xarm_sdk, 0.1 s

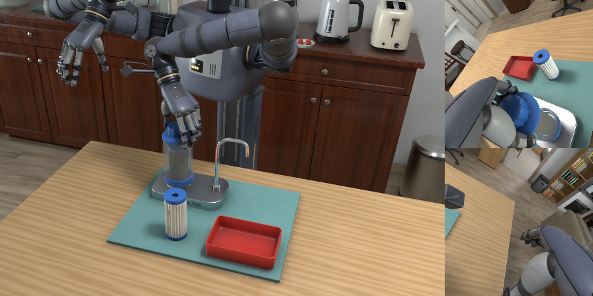R 510 -102 310, 0 0 -100, 100 0 0, 96, tips 15 -12 123, 21 106 124, 4 106 125, -13 107 122, -28 104 102. L 463 146 183, 0 0 -100, -35 -94 0, 70, tips 16 -6 125, 22 -91 125, 3 -91 125, -13 -85 122, -28 -87 110. Camera 1268 780 760, -73 -45 -51, -54 84 3
right.set_servo_cartesian([509.5, -102.2, 310.3, -180.0, 0.0, 90.0])
right.set_gripper_position(850)
right.move_thumb(14.9, -12.0, 123.1)
right.move_index(21.1, 105.6, 124.2)
right.move_middle(3.9, 106.3, 125.3)
right.move_ring(-12.5, 106.7, 121.6)
right.move_little(-28.1, 104.3, 102.2)
left.set_servo_cartesian([463.4, 145.9, 183.2, -180.0, -0.2, -20.5])
left.set_gripper_position(622)
left.move_thumb(16.3, -5.9, 124.8)
left.move_index(21.7, -91.0, 125.3)
left.move_middle(3.0, -91.3, 125.0)
left.move_ring(-12.6, -84.9, 121.9)
left.move_little(-27.6, -87.0, 109.6)

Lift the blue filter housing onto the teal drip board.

right.set_servo_cartesian([509.4, -101.4, 310.4, -180.0, 0.0, 89.9])
left.set_servo_cartesian([463.4, 146.4, 184.8, -180.0, -0.1, -15.3])
left.set_gripper_position(489)
left.move_thumb(17.2, -46.9, 116.8)
left.move_index(20.1, -65.0, 123.3)
left.move_middle(5.0, -77.3, 124.0)
left.move_ring(-12.6, -79.9, 120.9)
